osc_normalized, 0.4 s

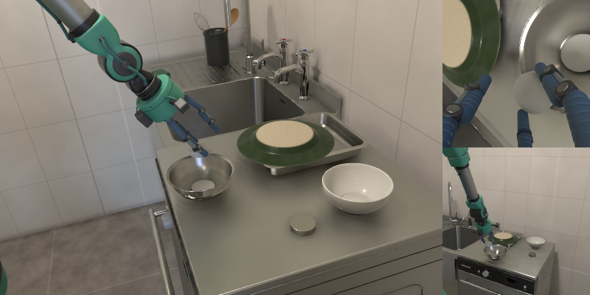R 716 -57 1034, 55 -4 -83, -49 -82 -28, 69. Camera 368 -889 1519, 37 79 -49, 88 -47 -9

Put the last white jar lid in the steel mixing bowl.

[-0.165, -0.321, -0.033, -0.008, 0.007, -0.132, -0.06]
